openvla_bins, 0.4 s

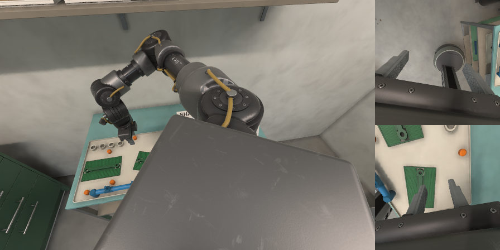R -270 64 729, -2 56 83, -18 -82 55, 44. L -564 406 145, 0 63 78, 34 -73 59, 110. Base. Head -70 51. Camera 759, 0 -63 -78

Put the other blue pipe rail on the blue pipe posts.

108 188 81 118 130 126 101 128 128 128 128 128 128 255 128 128 128 128 128
